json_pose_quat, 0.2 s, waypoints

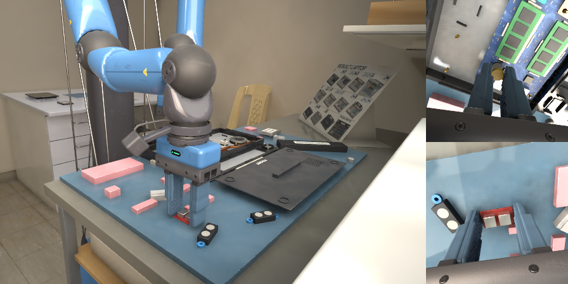R 582 -280 26, 0 0 -100, -100 -4 0, 42. L 377 -112 54, 0 0 -100, 96 27 0, 15. Base. Camera 879 -573 277, -62 73 -30, 75 66 5
{"right": {"position": [0.582, -0.280, 0.026], "rotation": [0.000, -0.723, 0.691, 0.001], "gripper": 0.042}, "left": {"position": [0.377, -0.112, 0.054], "rotation": [0.001, -0.605, -0.796, 0.001], "gripper": 0.015}, "base": [0.000, 0.000, 0.000]}

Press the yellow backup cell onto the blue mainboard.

{"left": {"position": [0.378, -0.112, 0.048], "gripper": 0.013}}
